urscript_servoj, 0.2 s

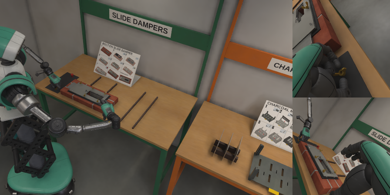R joints 48 54 -42 58 -39 95 85, 475 -301 238, -1 65 -76, 0 76 65, 96, tips 15 -8 124, 21 102 125, 4 103 125, -13 103 121, -27 98 105. L joints 1 92 -51 111 133 -18 -87, 274 335 7, 0 0 -100, -54 84 0, 13, tips 18 -27 106, 17 -67 108, 7 -44 74, -10 -40 66, -21 -39 60. Torso joints 348. Base. Camera 120 -1430 1397, 39 64 -66, 88 -46 8
servoj([0.8406, 0.9442, -0.7284, 1.0061, -0.6761, 1.6641, 1.4782]) # right
rq_move(1) # right
set_thumb([0.015, -0.008, 0.124]) # right
set_index([0.021, 0.102, 0.125]) # right
set_middle([0.004, 0.103, 0.125]) # right
set_ring([-0.013, 0.103, 0.121]) # right
set_little([-0.027, 0.098, 0.105]) # right
servoj([0.0114, 1.5981, -0.8940, 1.9331, 2.3212, -0.3073, -1.5159]) # left
rq_move(219) # left
set_thumb([0.018, -0.027, 0.106]) # left
set_index([0.017, -0.067, 0.108]) # left
set_middle([0.007, -0.044, 0.074]) # left
set_ring([-0.010, -0.040, 0.066]) # left
set_little([-0.021, -0.039, 0.060]) # left
set_torso([0.348])
set_base([0.000, 0.000, 0.0000])

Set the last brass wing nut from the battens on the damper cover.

rq_move(0) # right
set_middle([0.004, 0.104, 0.125]) # right
set_ring([-0.012, 0.104, 0.122]) # right
set_little([-0.028, 0.102, 0.103]) # right
servoj([0.0096, 1.5826, -0.8941, 1.9200, 2.3097, -0.3088, -1.5155]) # left
rq_move(218) # left
set_thumb([0.017, -0.027, 0.106]) # left
set_index([0.017, -0.068, 0.108]) # left
set_little([-0.021, -0.039, 0.059]) # left
set_base([0.000, 0.000, -0.0001])
